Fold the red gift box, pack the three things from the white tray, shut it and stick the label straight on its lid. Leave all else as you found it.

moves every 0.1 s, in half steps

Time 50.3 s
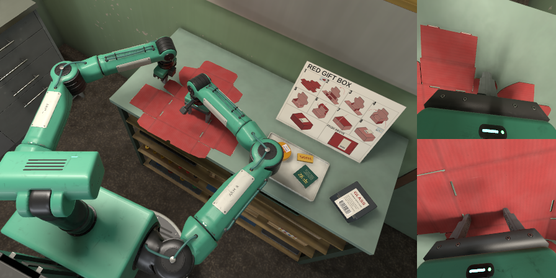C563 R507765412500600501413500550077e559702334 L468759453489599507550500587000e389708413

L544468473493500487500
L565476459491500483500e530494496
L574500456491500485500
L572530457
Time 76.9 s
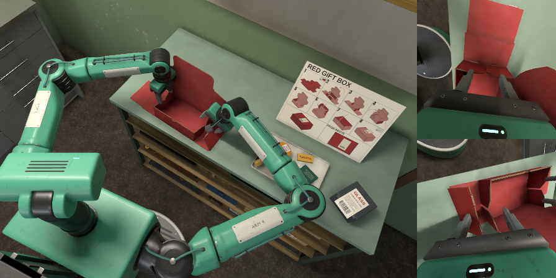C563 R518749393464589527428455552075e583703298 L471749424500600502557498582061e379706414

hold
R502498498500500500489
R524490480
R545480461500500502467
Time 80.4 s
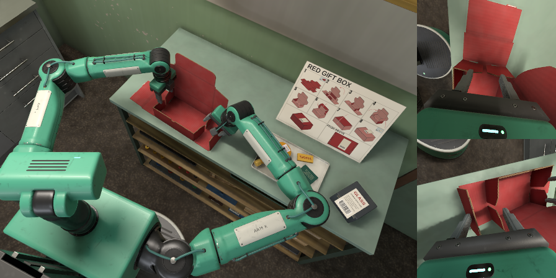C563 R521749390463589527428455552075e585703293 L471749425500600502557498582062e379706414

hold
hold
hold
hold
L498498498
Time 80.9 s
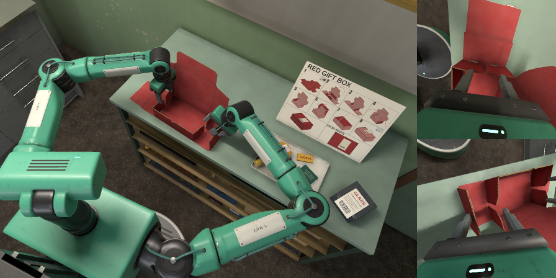C563 R521749390463589527428455552075e585703293 L471748425500600502557498582062e379705414

hold
hold
hold
R519488483500500500483 L498500500500500500503
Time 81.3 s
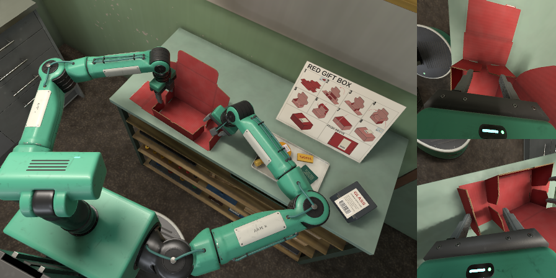C563 R521749390463589527428455552075e585703293 L471748425500600502557498582062e379705414

R541478467500500500460 L498500500500500500506
R551476460
R553484460500500500466
R557496458
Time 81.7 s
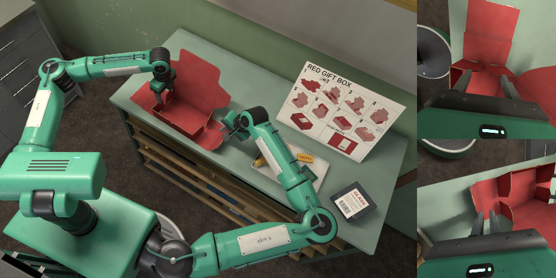C563 R533745381463589527428454552011e588704282 L471748425500600502557498582068e379705414

R558512456500500500486e511510443
R549536462e508514450
R532558474e504522470
R504566494e502522494
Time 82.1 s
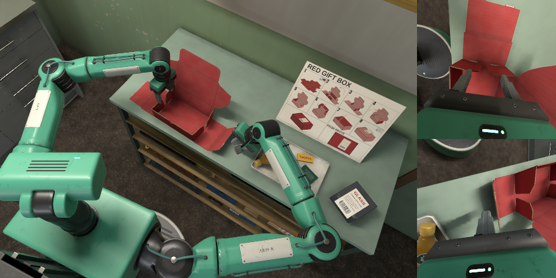C563 R542752374463589527428454552000e590707271 L471748425500600502557498582068e379705414

R479560512
R460544525
R456524529
R458508529
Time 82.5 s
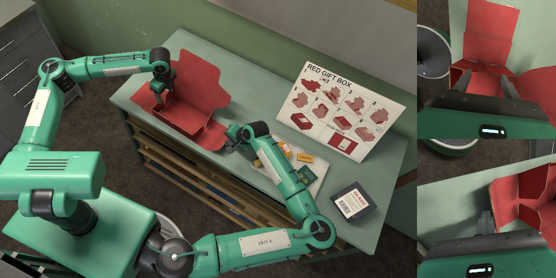C563 R536762379463589527428455552000e589710278 L471748425500600502557498582068e379705414

R464500523
R475482518
R481462513e494480522
R479452512
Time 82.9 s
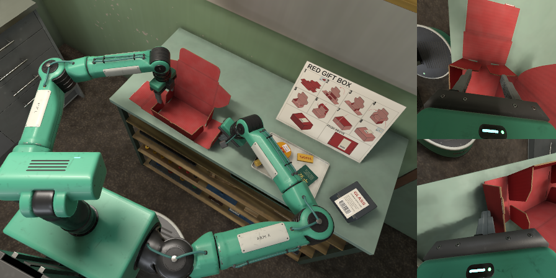C563 R530758383463589527428455553000e588708283 L471747425500600502557498582068e379705414

R477452514
R483468511
hold
hold
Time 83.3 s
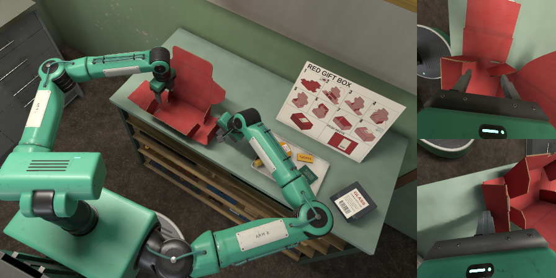C563 R528753385463589527428455552000e587706287 L471748425500600503557498582068e379705414

hold
hold
hold
R490496505500498500500 L500526494498500500500
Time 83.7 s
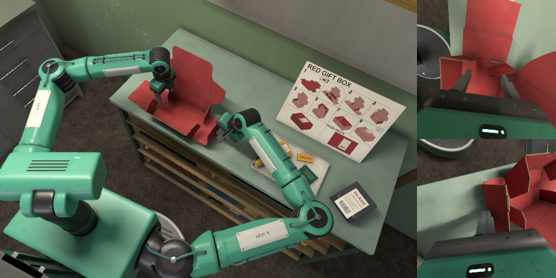C563 R528753385463589527428455552000e587706286 L471748425500600503557498582068e379705414

R481492511500496500500 L503544490496500502500
R473484518 L500546496
R466476525498500498500
R459474531496500494500 L498536500492502503500
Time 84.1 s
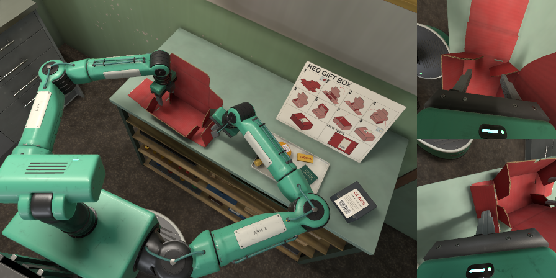C563 R521749389464590525427456552000e585704293 L472749424502600504557495582068e380707414

R455476535495500490500 L496536500
R455480535493500487500e469464566
R462484529491500487500e467464562
R479472516489500485500
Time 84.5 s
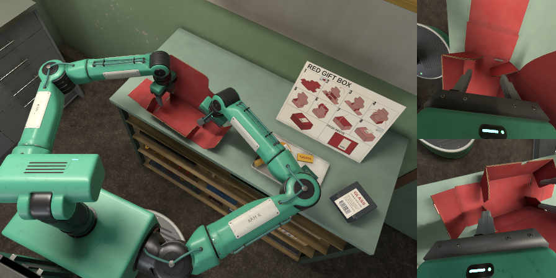C563 R513744395472594520423466554000e579698306 L472750423502600504557496582067e380707414

R494456506487500483500
R500438504485500481500
R502432506486500477500
R505448518492500471500
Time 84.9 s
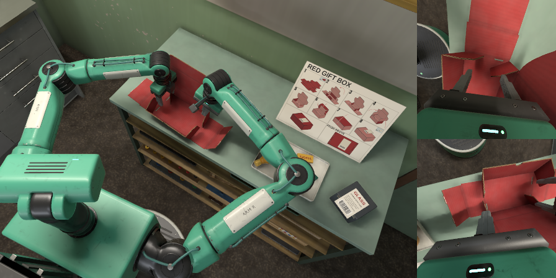C563 R512733395485598511420481556000e572687314 L472750423502600504557496582067e379707414

R512470531502502470500
R519494540512502471500
R525506542518502471500e481476515
R523510542518502473500
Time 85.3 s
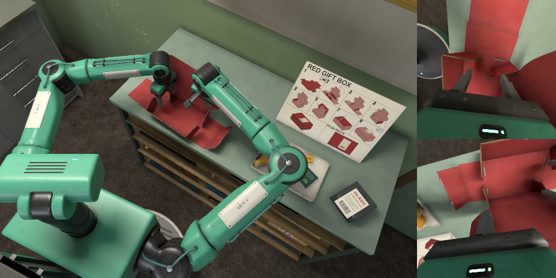C563 R516730403508598518418496557000e566680319 L472750423502600504557496582067e380707414

R519510538516500479500
R512506523511500487500
R503502508
hold
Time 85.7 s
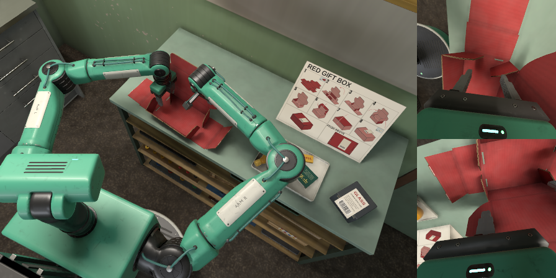C563 R519731408518595526418500557000e565679320 L472750423502600504557496582067e379707414

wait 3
R500502502
R502502502
R502502504
R502502504
hold
hold
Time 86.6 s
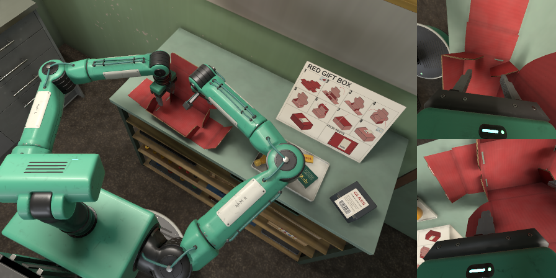C563 R519731408518595526418500557000e565679320 L472750423502600504557496582067e379707414

R496530500510500497500
R492560497520500496500
R492566497520500498500e515524491
R494556498514500497500
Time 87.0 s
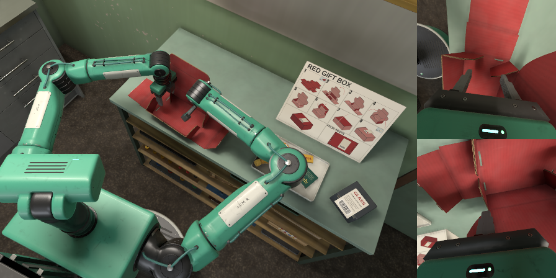C563 R518741408520591536418495557000e568683319 L472750423502600504557496582067e379707414

R496546500508500499500
R498540500 L496532502
R500522502 L496518502
L496504502
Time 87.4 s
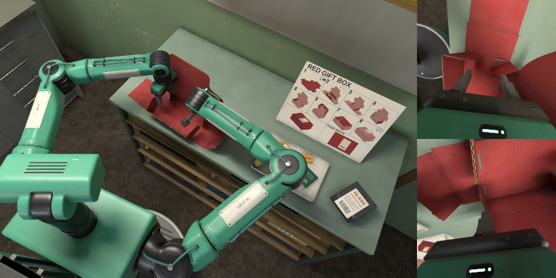C563 R517747407520589540418493557000e569686319 L472749423501600503558497582068e380707414

L498488502
L496474502494500504506
R502512502 L482462497
R506510504 L467462491500502500511
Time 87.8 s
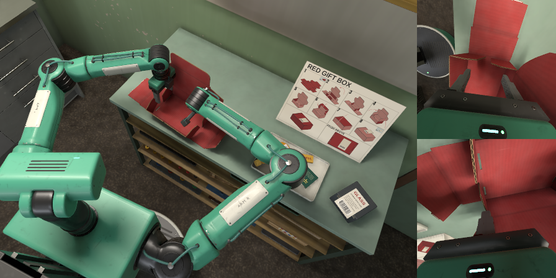C563 R518747408520589540418493557000e569686318 L470744423500600500558500582082e380705414

R506510506 L451480490500504500500e454486498
R506510506 L444500492500504500500e448496498
R504512504 L462506495e466506499
hold
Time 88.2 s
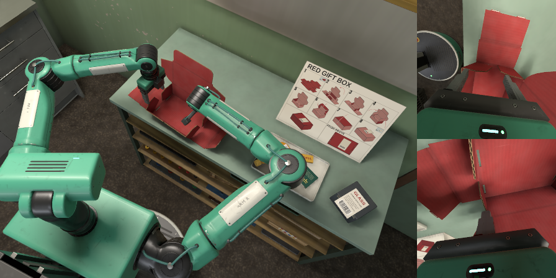C563 R518746409520589540418493557000e569686318 L461743422500600501560499580083e370704413

hold
hold
hold
R504512500 L504512506500502500500
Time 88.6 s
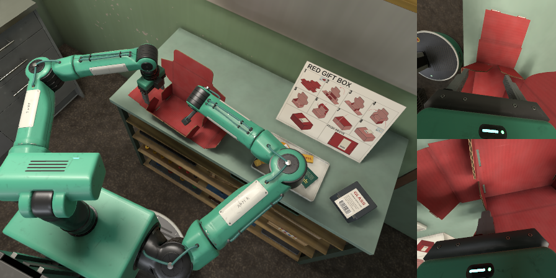C563 R518746409520589540418493557000e569686319 L461743422500600501560500580083e370704413

R504512502 L507524513
R504510502 L513524519
L516516523
L518512521500500500500
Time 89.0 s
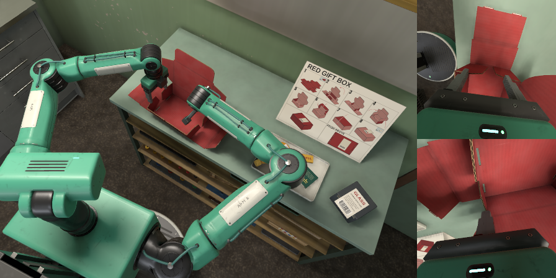C563 R518746409520589540418493557000e569686319 L463747426500600500560500580083e372706414

L517514519
L513518513
L510522505
L510520495
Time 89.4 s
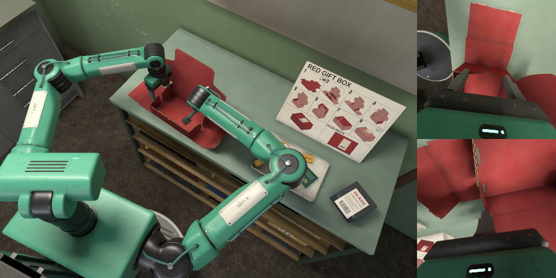C563 R518746409520589540418493557000e569686319 L466748429500600500560500580082e376707414

L513520489
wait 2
L500520498
hold
R502506500
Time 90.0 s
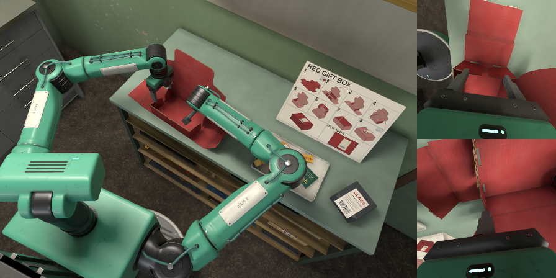C563 R518746409520589540418493557000e568686319 L468748428500600500560500580082e377707414

R500484494
R501462482496500506500
R516462451490498523500e534496447
R534484422481496539500
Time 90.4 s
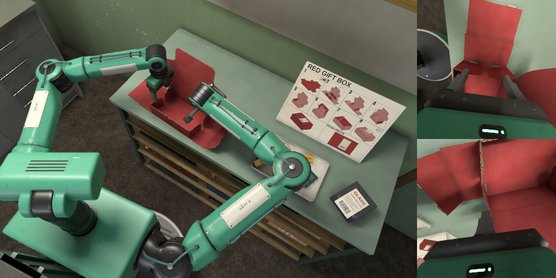C563 R520741404514592537418489557000e572685313 L468748428501600501560499580082e377707414

R545502409478496546500
R547510409478494548500
R553518416486494545500
R556530424495496540500e543556389
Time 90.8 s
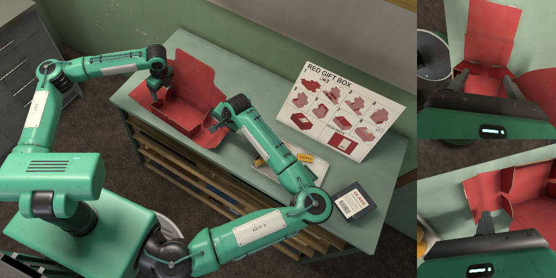C563 R530743386480595524423470556000e585696291 L468748428501600501560499580082e377707414

R553548440504498530500e530550402
R541560463508500521500
R513566487507500513500
R481562511
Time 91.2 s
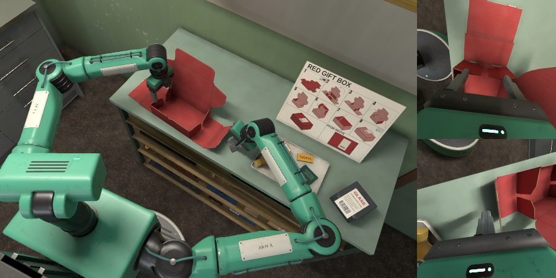C563 R539755377464589528429454554000e589706274 L468748428500600501560499580083e377707414

R462546527
R455528533
R459512531
R464502525e491492539
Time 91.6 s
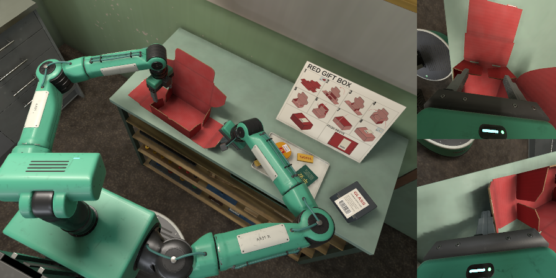C563 R531762383464589528429454554000e588708283 L468748428501600501560499580082e377707414

R475484518
R483468513
R485462511
R483464513
